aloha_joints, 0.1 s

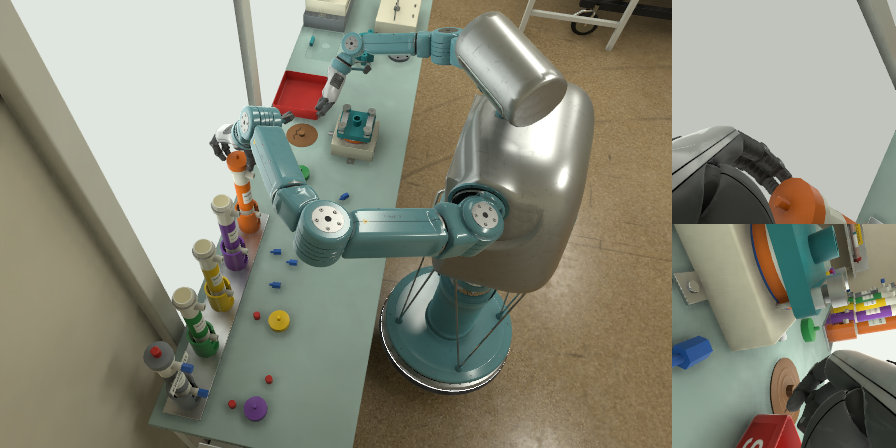R joints 64 44 -62 59 112 -58 -116, 615 -284 37, 50 9 -86, -18 98 0, 28, tips 18 15 107, 16 74 108, 6 44 74. L joints 116 38 -100 87 80 -62 40, 629 184 282, 0 1 -100, -97 22 1, 57, tips 15 -11 125, 21 -82 126, 4 -83 126. Torso joints 259. Base. Camera 136 873 1254, 18 -52 -83, -93 -37 3
[2.027, 0.670, -1.743, 1.515, 1.398, -1.081, 0.695, 0.59, 0.015, -0.011, 0.125, 0.021, -0.082, 0.126, 0.004, -0.083, 0.126, 1.125, 0.763, -1.074, 1.037, 1.951, -1.016, -2.033, 0.30, 0.018, 0.015, 0.107, 0.016, 0.074, 0.108, 0.006, 0.044, 0.074, 0.259, 0.000, 0.000, 0.000]

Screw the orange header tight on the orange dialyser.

[2.074, 0.558, -1.811, 1.509, 1.258, -1.288, 1.227, 0.60, 0.015, -0.010, 0.124, 0.021, -0.082, 0.126, 0.004, -0.083, 0.126, 1.122, 0.743, -1.069, 0.987, 1.964, -1.033, -2.068, 0.33, 0.020, 0.010, 0.107, 0.017, 0.074, 0.108, 0.006, 0.044, 0.075, 0.259, 0.000, 0.000, 0.000]
